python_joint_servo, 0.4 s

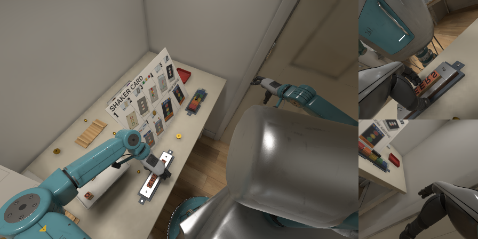R joints -48 56 56 130 41 -47 24, 398 -522 931, 29 -25 -92, 95 -7 32, 96, tips 15 -12 123, 21 106 124, 4 106 125. L joints 91 34 -103 104 117 -71 -91, 352 101 834, 0 -1 -100, 87 49 0, 45, tips 15 -16 124, 20 -76 125, 5 -77 125. Torso joints 257. Base. Camera 167 146 1528, 43 -33 -84, -55 -83 4
right.servo_j([-0.841, 0.975, 0.969, 2.270, 0.707, -0.816, 0.411])
right.gripper.move(0.096)
right.move_thumb(0.015, -0.012, 0.123)
right.move_index(0.021, 0.106, 0.124)
right.move_middle(0.004, 0.106, 0.125)
left.servo_j([1.588, 0.597, -1.794, 1.816, 2.042, -1.231, -1.583])
left.gripper.move(0.045)
left.move_thumb(0.015, -0.016, 0.124)
left.move_index(0.020, -0.076, 0.125)
left.move_middle(0.005, -0.077, 0.125)
torso.move(0.257)
base.move(0.000, 0.000, 0.000)

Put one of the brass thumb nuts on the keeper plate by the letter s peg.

left.servo_j([1.646, 0.619, -1.740, 1.865, 2.091, -1.286, -1.531])
left.gripper.move(0.057)
left.move_thumb(0.015, -0.011, 0.124)
left.move_index(0.021, -0.083, 0.125)
left.move_middle(0.005, -0.083, 0.125)
